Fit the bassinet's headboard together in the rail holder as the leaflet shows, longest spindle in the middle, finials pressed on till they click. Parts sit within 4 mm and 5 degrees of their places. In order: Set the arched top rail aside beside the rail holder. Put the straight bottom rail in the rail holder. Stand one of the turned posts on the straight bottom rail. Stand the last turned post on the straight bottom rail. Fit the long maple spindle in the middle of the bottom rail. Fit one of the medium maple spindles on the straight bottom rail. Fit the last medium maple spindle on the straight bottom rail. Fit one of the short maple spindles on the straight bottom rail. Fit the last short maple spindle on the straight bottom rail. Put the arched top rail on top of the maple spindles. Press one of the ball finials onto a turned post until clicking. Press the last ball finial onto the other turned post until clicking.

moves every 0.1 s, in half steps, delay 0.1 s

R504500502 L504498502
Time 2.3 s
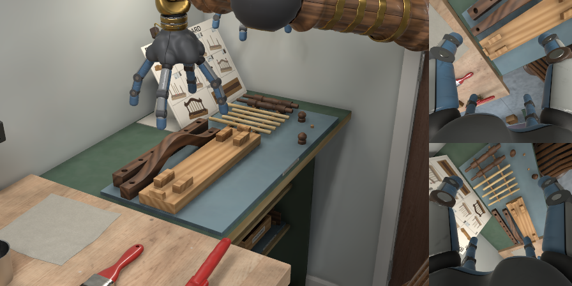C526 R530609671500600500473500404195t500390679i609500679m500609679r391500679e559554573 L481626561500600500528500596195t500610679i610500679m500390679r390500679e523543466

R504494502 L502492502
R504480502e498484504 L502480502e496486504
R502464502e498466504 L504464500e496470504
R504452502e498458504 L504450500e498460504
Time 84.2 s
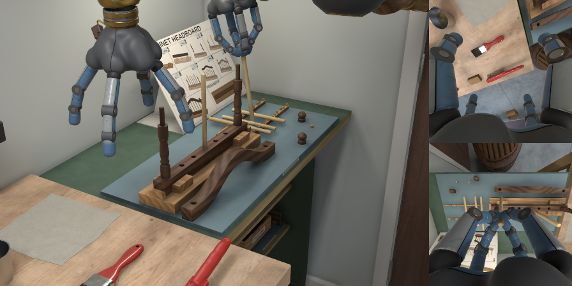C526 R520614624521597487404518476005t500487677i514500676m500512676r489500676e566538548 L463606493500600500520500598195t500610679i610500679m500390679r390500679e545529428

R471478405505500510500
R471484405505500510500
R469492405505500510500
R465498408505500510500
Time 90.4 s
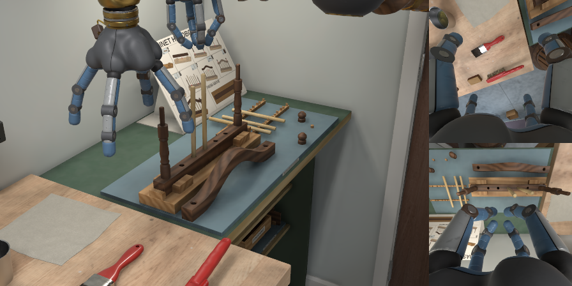C526 R492604613510599494403508477028t500476679i523500679m500524679r477500678e566535548 L463606494500600500520500598195t500610679i610500679m500390679r390500679e545529428

R516560579493500488500
R514568575496500492500
R514576571496500492500
R514576569496500492500
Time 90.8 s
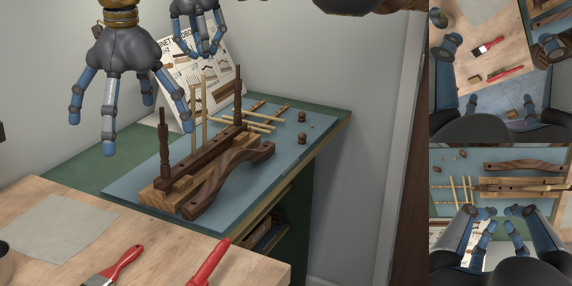C526 R495617630518598489404515477028t500476679i523500679m500524679r477500678e557541562 L463606493500600500520500598195t500610679i610500679m500390679r390500679e545529428

R514578571496500492500
R514576571496500492500
R514576569494500492500
R514578569494500492500
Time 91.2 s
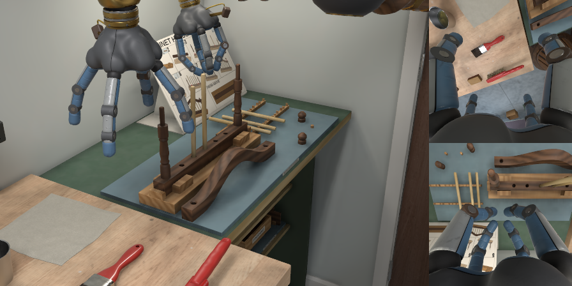C526 R498634645525596485405521476028t500476679i523500679m500524679r477500678e551551577 L463606493500600500520500598195t500610679i610500679m500390679r390500679e545529428

R512578571496500494500
R514578569496500494500
R514578567496500494500
R513578563496500494500
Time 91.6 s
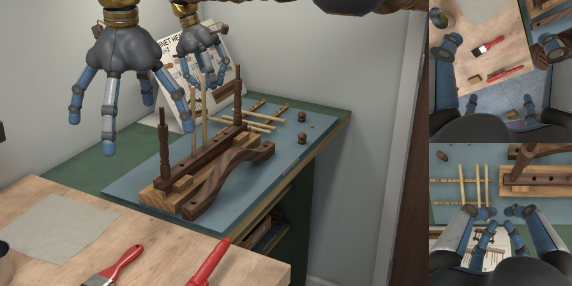C526 R500652660531593481407526474028t500476679i523500679m500524679r477500678e547561595 L463606493500600500520500598195t500610679i610500679m500390679r390500679e545529428

R511578556496500494500
R510574546496500496500
R510564534498502498500
R507550520
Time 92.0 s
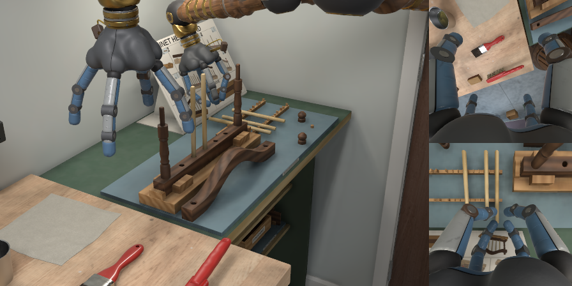C526 R502669671536591478408530473028t500476679i523500679m500524679r477500678e547572614 L463606494500600500520500598195t500610679i610500679m500390679r390500679e545529428

R505532510500500502500
R502518504
hold
hold
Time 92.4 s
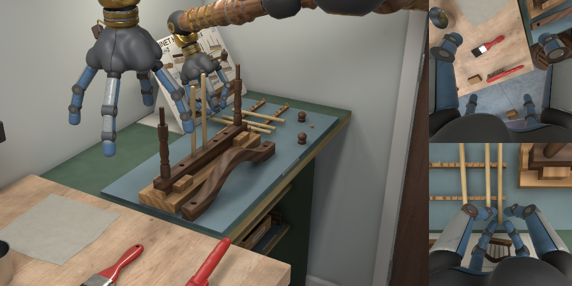C526 R502675673536590477408530474028t500476679i523500679m500524679r477500678e548577620 L463606493500600500520500598195t500610679i610500679m500390679r390500679e545529428

hold
hold
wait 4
R504512502
R504526504
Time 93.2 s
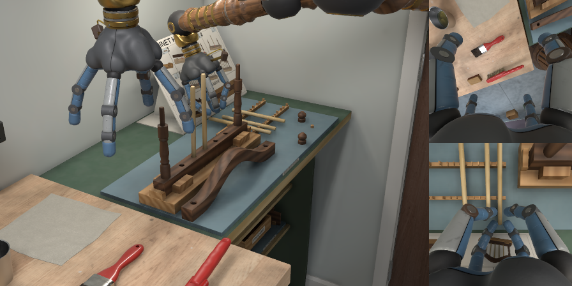C526 R502675673536591478408530474028t500476679i523500679m500524679r477500678e548577620 L463606493500600500520500598195t500610679i610500679m500390679r390500679e545529428

R504534504
R502532502
R502526502
R504520502
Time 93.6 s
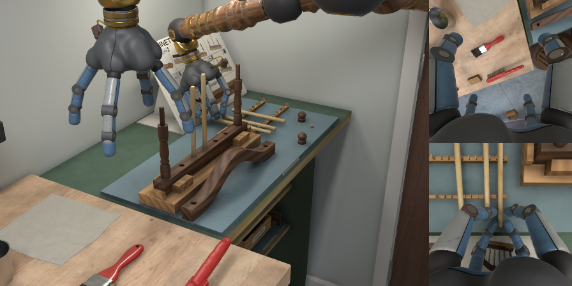C526 R502682673536591478408530474028t500476679i523500679m500524679r477500678e550581623 L463606494500600500520500598195t500610679i610500679m500390679r390500679e545529428

R506512500
R504504500500500500500
hold
Rm500501501r499500501
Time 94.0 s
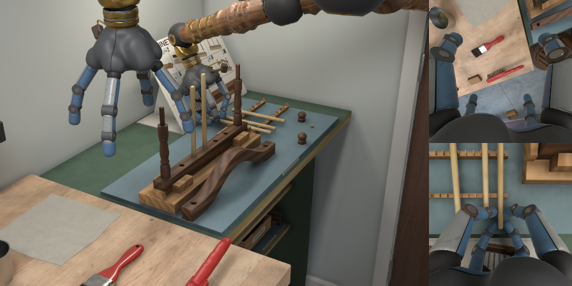C526 R502685674536591478408530474027t500476679i523500679m500523678r477500678e550583625 L463606493500600500520500598195t500610679i610500679m500390679r390500679e545529428

Rt500503500i498500500m500499501r501500501
Rt500505500i495500500m500497501r504500501
Rt500505500m500496500
Rt500505500i495500500m500495500r505500500
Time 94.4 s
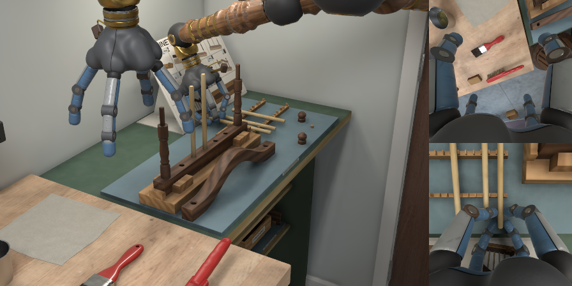C526 R502685674536591478408530474024t500479679i522500679m500522679r478500679e550583625 L463606493500600500520500598195t500610679i610500679m500390679r390500679e545529428

Rt500501500i495500500m500495500r506500500
Rt500502499i498500499m500499499r502500499
R506496500t500503498i497499498m499497498r503501498
R506484500
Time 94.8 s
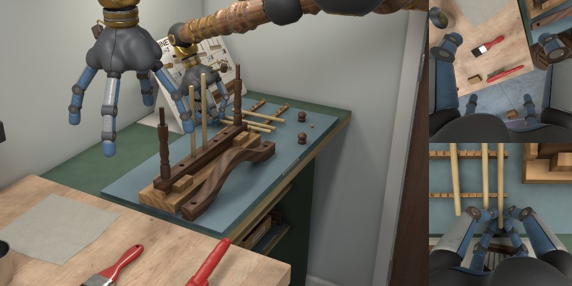C526 R502685674536591478408530474018t500481679i519501680m501519680r482499680e550583625 L463606493500600500520500598195t500610679i610500679m500390679r390500679e545529428

R504468500t500502499
R508456498
R514448495
R518434491
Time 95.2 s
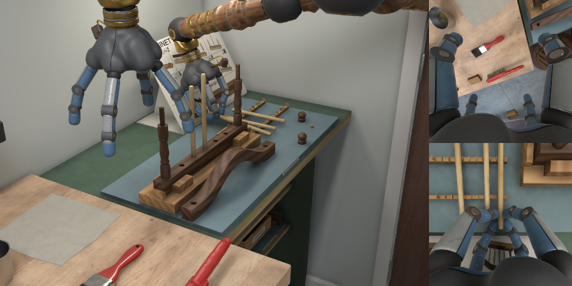C526 R503679673536591478408530474017t500482679i518501679m500519679r482500679e549580621 L463606493500600500520500598195t500610679i610500679m500390679r390500679e545529428

R525424489
R533418482m500499499
R541418478r502500499
R551422471i498500499m500499499e501468436
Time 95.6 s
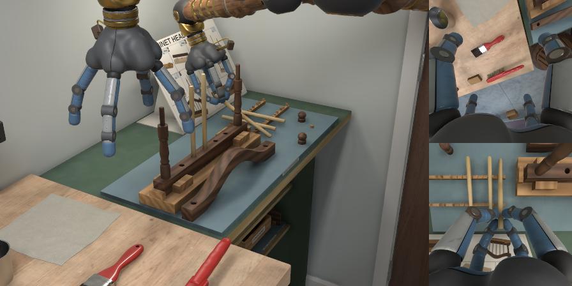C526 R507664670535591478408529474015t500483678i517500678m500517678r483500678e547570608 L463606493500600500520500598195t500610679i610500679m500390679r390500679e545529428

R556430467e503476438
R558440467t500501500m500499500
R560450467
R555462471
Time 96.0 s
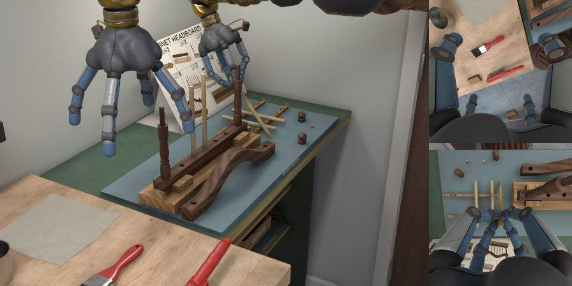C526 R519649663535591478408529474013t500484678i516500677m500517677r484500678e548563591 L463606493500600500520500598195t500610679i610500679m500390679r390500679e545529428

R543474478
R525488489i501500501m500501501r500500501
R510496497t500504500i498500501m500498501r503500501
Rt500504501
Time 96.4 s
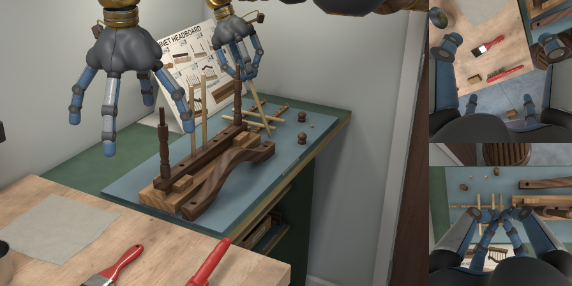C526 R527643658535591478408529474013t500484678i516500678m500517678r484500678e550559582 L463606493500600500520500598195t500610679i610500679m500390679r390500679e545529428

Ri496500500m500496500r505500500
Rt500500499i499500499m500499499r502500499
Rt500502498i497500498m500497498r503500498
R504498500t500508494i489501493m500489493r512500492
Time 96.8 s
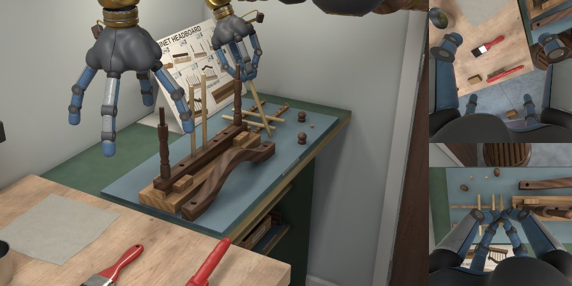C526 R527643658536591478408530474010t500486680i515500679m500516679r486500680e549559582 L463606494500600500520500598195t500610679i610500679m500390679r390500679e545529428

R504492502t500516490i477500485m500477485r524500484
R502478500t500524484i466500475m500466475r534500474e500484500
R502464494500500502500t500524483i465500473m500465474r535500473e500456496
R499448484502500504500i466500475e501442484
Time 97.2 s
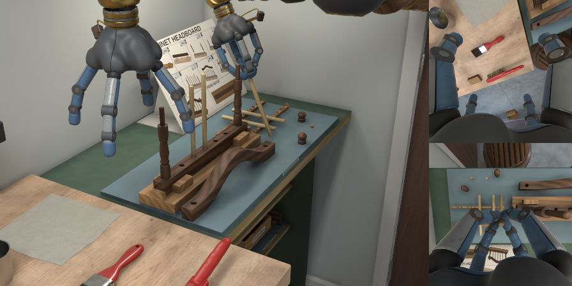C526 R527641658536591478408530474006t500488677i513500677m500514677r488500678e549558582 L463606493500600500520500598195t500610679i610500679m500390679r390500679e545529428

R499436474504500506500t500523484e508448470 Le494508508
R498428460504500508500
R495422446507500510500i466501474
R495430434507500510500
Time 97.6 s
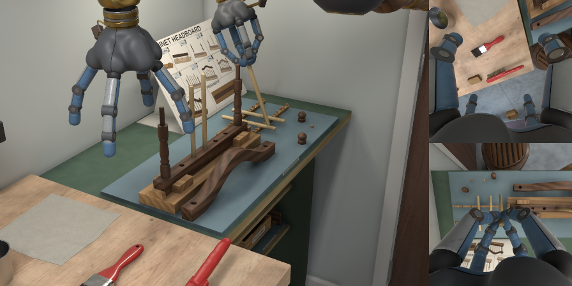C526 R526628652532593480407526474005t500489677i513499677m500514677r488500678e552545574 L463606493500600500520500598195t500610679i610500679m500390679r390500679e545529428

R492440426507500510500
R490454420507500512500
R490466414507500512500
R489478410507500512500
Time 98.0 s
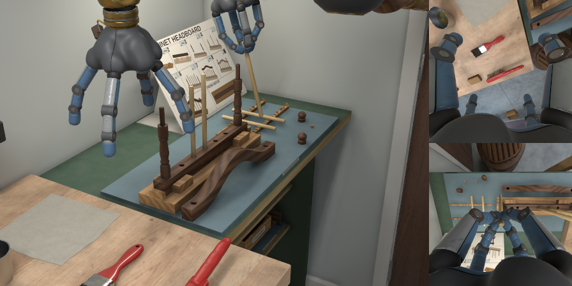C526 R524615636523596486405519476005t500489677i513500677m500514677r488500678e561537557 L463606493500600500520500598195t500610679i610500679m500390679r390500679e545528428

R487488407507500512500
R479498411507500512500
R470506421507500514500
R459514442509500516500
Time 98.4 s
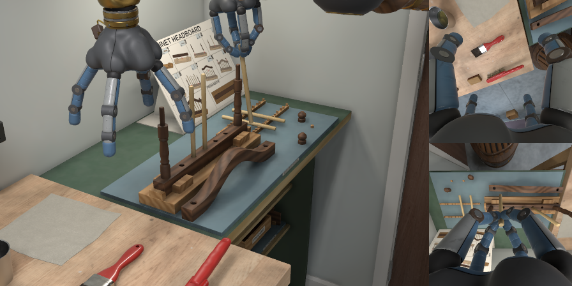C526 R520612616514599491403512477005t500489677i513500677m500514677r488500678e573535539 L463606493500600500520500598195t500610679i610500679m500390679r390500679e545528428

R450518465509500516500
R451520485507500514500
R456520500505500510500
R468514508502500508500
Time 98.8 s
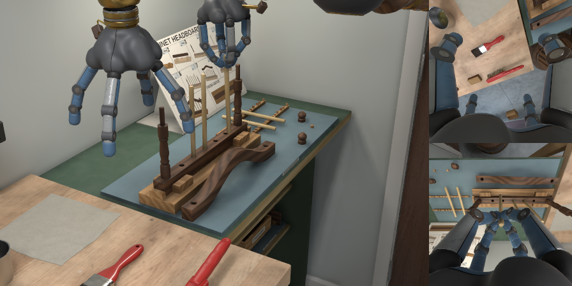C526 R509616606504600498403504477005t500489677i513500677m500514677r488500678e579540533 L463606493500600500520500598195t500610679i610500679m500390679r390500679e545528429

R483508511502500506500
R494502508
R500500504
hold
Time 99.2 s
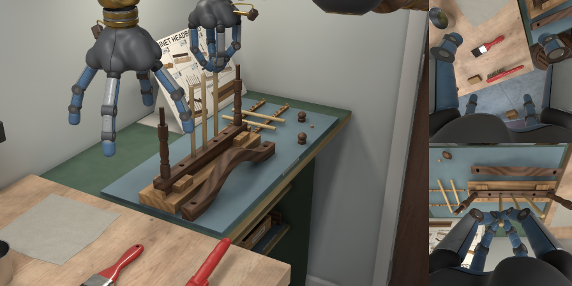C526 R503618608501600500403501478005t500489677i513500677m500514677r488500678e577542534 L463606494500600500520500598195t500610679i610500679m500390679r390500679e545528429

hold
hold
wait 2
R504498504
hold
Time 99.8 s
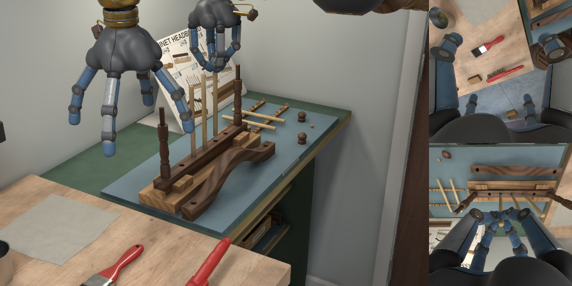C526 R503618608501600500403501478005t500489677i513500677m500514677r488500678e577542534 L463606493500600500520500598195t500610679i610500679m500390679r390500679e545528429

hold
hold
R502502502
R502506502
R502508502
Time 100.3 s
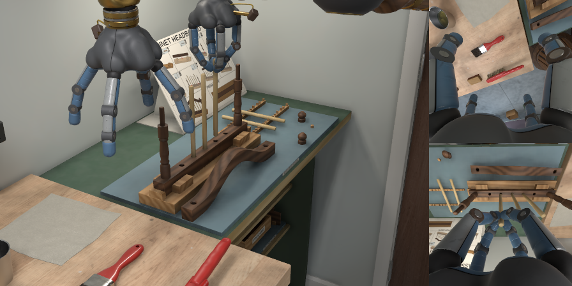C526 R503619608501600500403501478005t500489677i513500677m500514677r488500678e577542534 L463606493500600500520500598195t500610679i610500679m500390679r390500679e545528429

R504508500
R504506500
R502504502
R502504502
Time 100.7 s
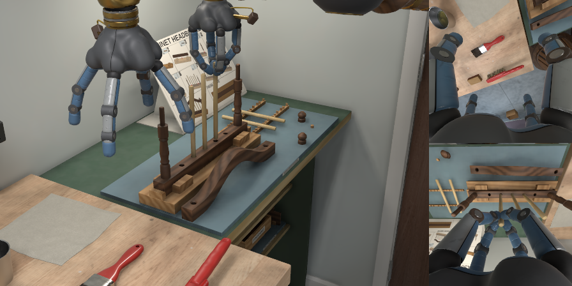C526 R503621608501600500403501478005t500489677i513500677m500514677r488500678e577543534 L463606493500600500520500598195t500610679i610500679m500390679r390500679e545528429

R502506502
R504510502
R504514502
R502520504
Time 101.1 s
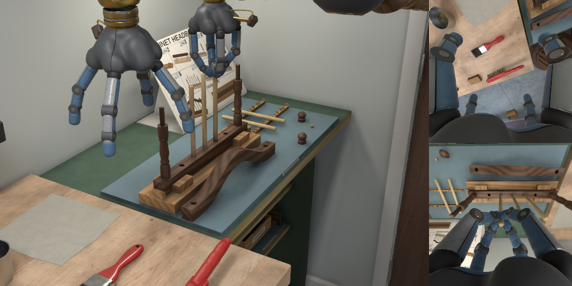C526 R503622608501600500403501478005t500489677i513500677m500514677r488500678e577544534 L463606493500600500520500598195t500610679i610500679m500390679r390500679e545528429

R500526506
R500524506
R500520504500500502500
R502510504
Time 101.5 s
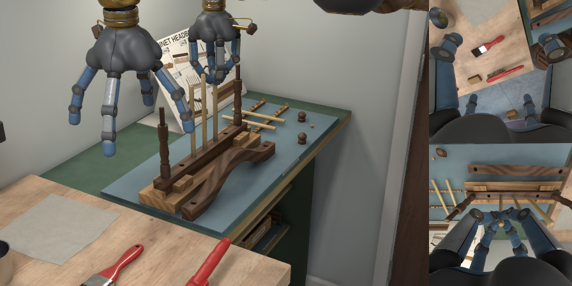C526 R503628608501600500403501478005t500489677i513500677m500514677r488500678e576547535 L463606493500600500520500598195t500610679i610500679m500390679r390500679e545528429

hold
hold
hold
Rt500518488i474501482m499473482r527499481
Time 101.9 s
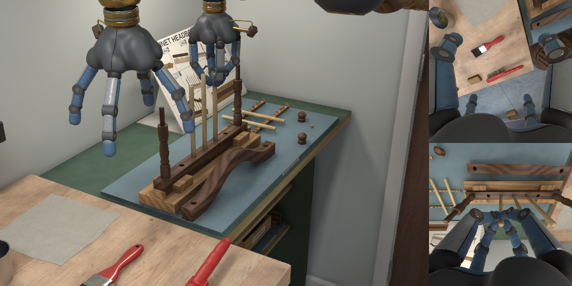C526 R503629609500600500403500478005t500489677i513500677m500514677r488500678e576547535 L463606493500600500520500598195t500610679i610500679m500390679r390500679e545528429

Rt500506497i490500495m500490495r510500495
Rt500499500i501500500m500501500r499500500
Rt500499500i501500500m500501500r499500500
Rt500498499i501500499m500501499r499500499
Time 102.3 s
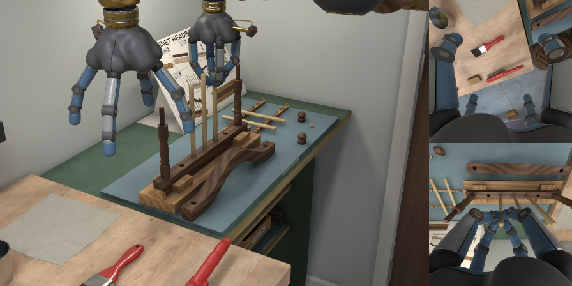C526 R502629609500600500403500478009t500487678i515500678m500516678r486500678e576547535 L463606493500600500520500598195t500610679i610500679m500390679r390500679e545529429

Rt500498499i502500499m500502499r498500499
Rt500494500i506500500m500506500r493500500
Rt500491501i509500501m500509501r490500501
Ri507500501m500506501r492500501
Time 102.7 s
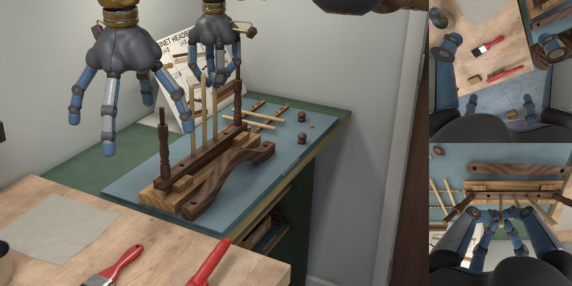C526 R502629609500600500403500478017t500483677i518500677m500519677r482500678e576548535 L463606493500600500520500598195t500610679i610500679m500390679r390500679e545528429

Rt500496501i503500501r496500501
R502498502m500500501
R502492502t500499501
R502484502
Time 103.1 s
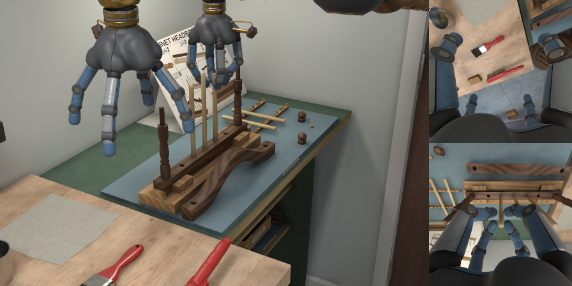C526 R502629609500600500403500478027t500477678i523500678m500524679r476500679e576548535 L463606493500600500520500598195t500610679i610500679m500390679r390500679e545528429

R502468502
R504452506
R507436514498500498500
R509428526498500496500
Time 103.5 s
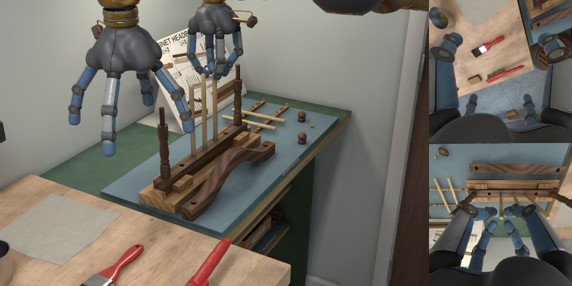C526 R503621609500600500403500478028t500476679i523500678m500524679r476500679e576544535 L463606493500600500520500598195t500610679i610500679m500390679r390500679e545528429

R510426544498500496500
R513434561496500494500
R518448577493500490500
R521464589493500488500
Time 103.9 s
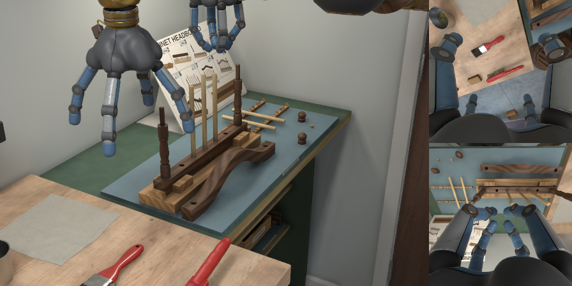C526 R505606619504600497403503477028t500476679i523500678m500524679r476500679e572535541 L463606493500600500520500598195t500610679i610500679m500390679r390500679e545528429

R523490593493500488500
R523516593493500490500i501500501
R523542587493500490500
R520560581493500490500
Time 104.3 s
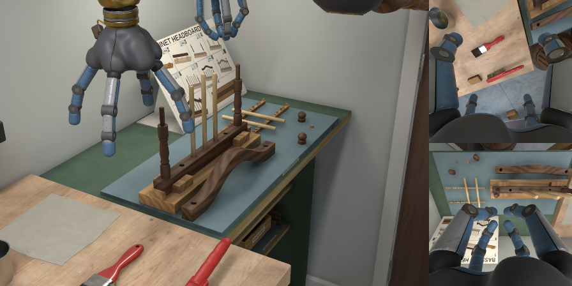C526 R509606639512599492403510477028t500476679i524500679m500524679r476500679e562532557 L463606494500600500520500598195t500610679i610500679m500390679r390500679e545528428

R518572575495500490500
R520580573495500490500
R520584571495500490500
R518584569494500492500
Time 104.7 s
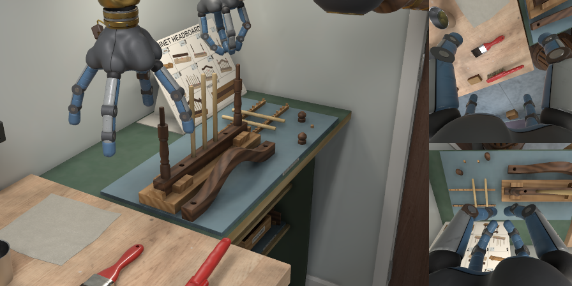C526 R513622655520597488404517476028t500476679i524500679m500524679r476500679e553541572 L463606493500600500520500598195t500610679i610500679m500390679r390500679e545528428

R518582569494500492500
R518582571496500492500
R518584571496500492500
R518584569496500492500
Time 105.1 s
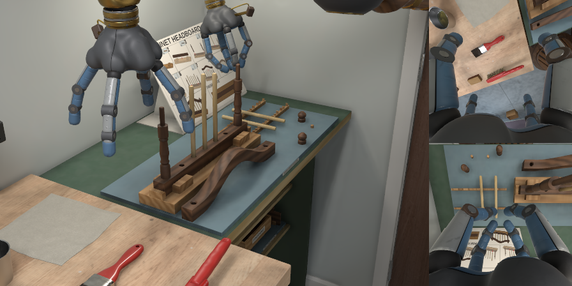C526 R517641670527595483406523475028t500476679i524500679m500524679r476500679e547552590 L463606493500600500520500598195t500610679i610500679m500390679r390500679e545528428

R518584567496500492500
R517584565496500494500
R515584557496500496500
R512580547498500496500
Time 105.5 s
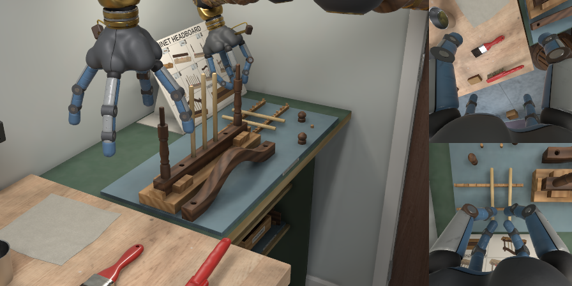C526 R520660684534592479408528474028t500476679i524500679m500524679r476500679e546565609 L463606493500600500520500598195t500610679i610500679m500390679r390500679e545528428

R510568534498500498500
R507552520
R505534510500500500500
R504520504
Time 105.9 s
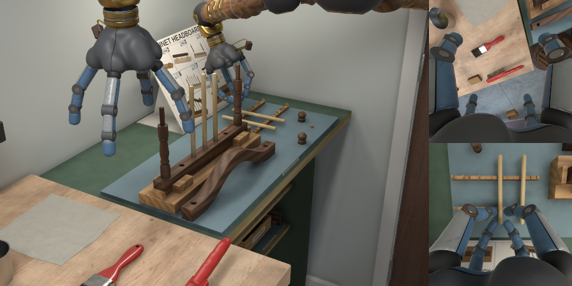C526 R522674690536590477408530473028t500476679i524500679m500524679r476500679e548575622 L463606494500600500520500598195t500610679i610500679m500390679r390500679e545528428

hold
hold
hold
hold
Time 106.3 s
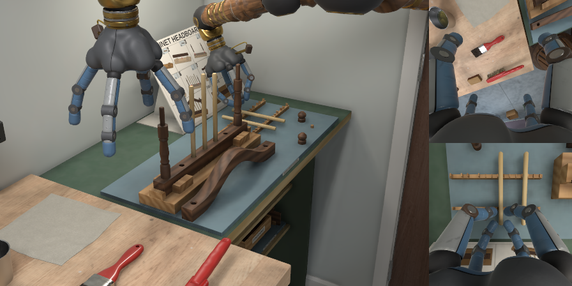C526 R522675691536590477408530473028t500476679i524500679m500524679r476500679e548576623 L463606493500600500520500598195t500610679i610500679m500390679r390500679e545529428

R502500502
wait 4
R502510500
R500524500500500502500
R502532500
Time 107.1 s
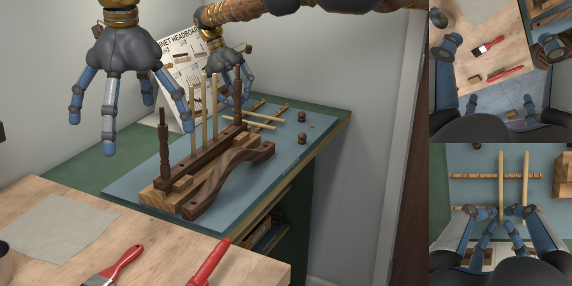C526 R522676691536590478408530474028t500476679i524500679m500524679r476500679e549577623 L463606493500600500520500598195t500610679i610500679m500390679r390500679e545529428

R502532500
R502528500
R502522500
hold
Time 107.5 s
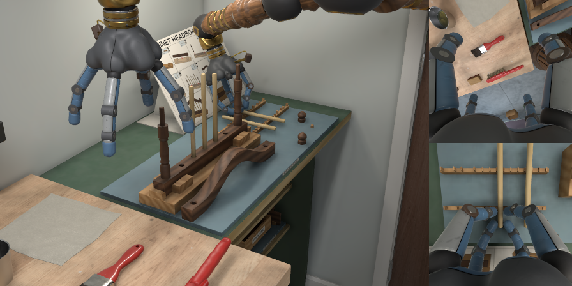C526 R521683690536591478408530473028t500476679i524500679m500524679r476500679e550581625 L463606493500600500520500598195t500610679i610500679m500390679r390500679e545529428

R504502500
hold
hold
hold
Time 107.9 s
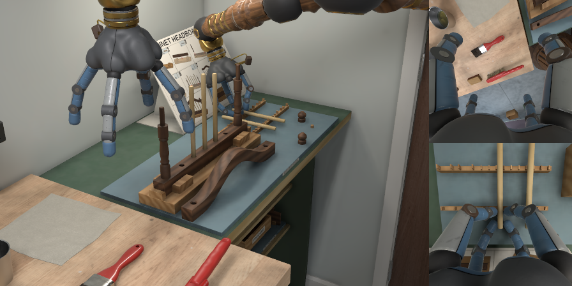C526 R521685690536591478408530474028t500476679i524500679m500524679r476500679e550581625 L463606493500600500520500598195t500610679i610500679m500390679r390500679e545529428

hold
Rt500505500i494500500m500495500r505500500
hold
Rt500506500i494500499m500495500r505500500
Ri496500499m500494500r505500500
Rt500502499m500498499r502500499
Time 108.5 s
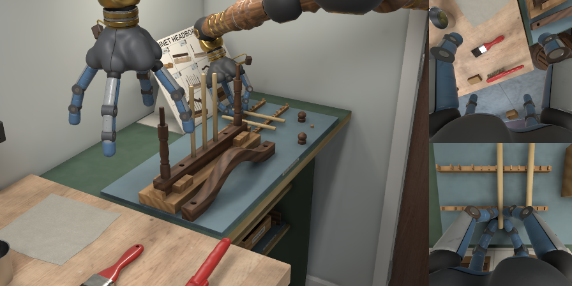C526 R521685690536591478408530474020t500480680i520500680m500520679r480500679e550581625 L463606493500600500520500598195t500610679i610500679m500390679r390500679e545529428

Rt500503498i494500498m499496498r503500498
R502494502i494500497
R502482502i495499497m499498498
R504468500
